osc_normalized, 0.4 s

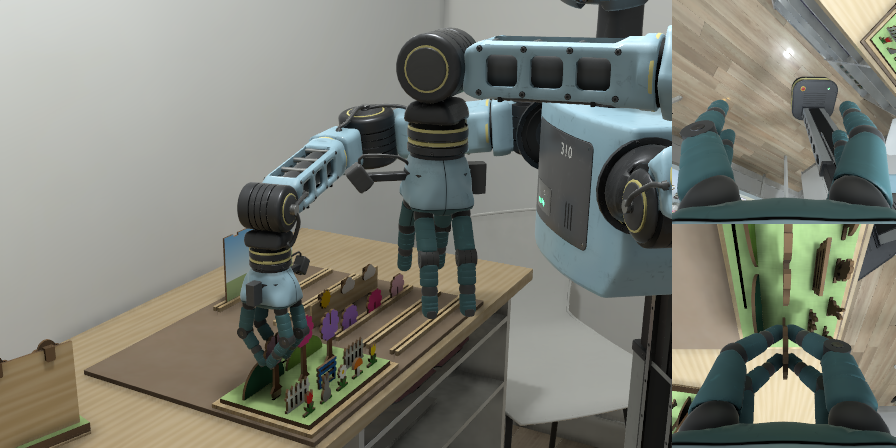R 515 -53 94, -1 2 -100, -80 60 2, 0, tips 19 -6 130, 19 8 131, -19 7 131, -19 -6 131. L 363 306 335, 0 0 -100, 0 -100 0, 112, tips 19 66 131, 19 -66 131, -19 -66 131, -19 66 131. Base. Camera 569 1188 676, -11 -95 -30, -99 12 -1

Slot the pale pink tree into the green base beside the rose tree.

[-0.001, -0.002, -0.014, -0.004, -0.002, -0.005, 1.00, 0.000, 0.000, 0.000, 0.000, 0.000, 0.000, 0.000, 0.000, 0.000, 0.000, 0.000, 0.000, 0.000, 0.000, 0.000, 0.000, 0.000, 0.000, -1.00, 0.000, 0.000, 0.000, 0.000, 0.000, 0.000, 0.000, 0.000, 0.000, 0.000, 0.000, 0.000, 0.000, 0.000, 0.000]
